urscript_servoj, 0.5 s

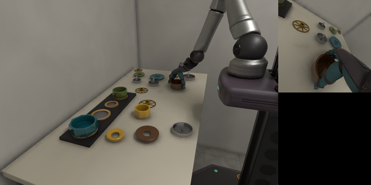R joints 65 46 23 127 -1 -28 -26, 391 -251 31, 4 -2 -100, 88 -46 4, 96, tips 15 -12 123, 21 105 124, 4 100 125, -13 98 122, -28 105 102. Torso joints 728. Base. Camera 191 835 490, 36 -83 -42, -93 -38 -5
servoj([1.1381, 0.8085, 0.3998, 2.2183, -0.0089, -0.4805, -0.4571])
rq_move(0)
set_thumb([0.015, -0.012, 0.123])
set_index([0.021, 0.105, 0.124])
set_middle([0.004, 0.100, 0.125])
set_ring([-0.013, 0.098, 0.122])
set_little([-0.028, 0.105, 0.102])
set_torso([0.728])
set_base([0.000, 0.000, 0.0000])

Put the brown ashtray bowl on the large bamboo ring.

servoj([1.1482, 0.7213, 0.4183, 2.2371, 0.0025, -0.4165, -0.4376])
rq_move(31)
set_thumb([0.013, 0.016, 0.127])
set_index([0.020, 0.088, 0.129])
set_middle([0.004, 0.090, 0.126])
set_ring([-0.012, 0.093, 0.122])
set_little([-0.028, 0.106, 0.101])
